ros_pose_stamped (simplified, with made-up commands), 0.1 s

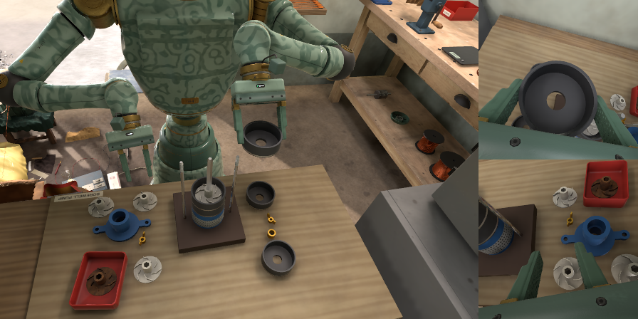R 469 -172 143, 70 11 -70, 14 -99 -1, 42. L 548 113 323, 72 0 -69, 0 -100 0, 87. Base. Camera 998 -91 782, -63 22 -74, 23 97 10
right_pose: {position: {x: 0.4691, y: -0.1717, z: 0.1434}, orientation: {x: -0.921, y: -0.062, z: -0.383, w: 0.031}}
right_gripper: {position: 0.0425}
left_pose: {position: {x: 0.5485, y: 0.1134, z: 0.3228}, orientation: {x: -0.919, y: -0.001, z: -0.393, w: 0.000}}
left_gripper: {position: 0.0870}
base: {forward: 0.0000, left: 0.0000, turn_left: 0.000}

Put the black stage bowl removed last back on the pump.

right_pose: {position: {x: 0.4568, y: -0.2209, z: 0.1250}, orientation: {x: -0.923, y: -0.034, z: -0.383, w: 0.020}}
left_pose: {position: {x: 0.5211, y: 0.0685, z: 0.3233}, orientation: {x: -0.920, y: -0.001, z: -0.391, w: 0.000}}
left_gripper: {position: 0.0771}
base: {forward: -0.0001, left: 0.0000, turn_left: 0.000}
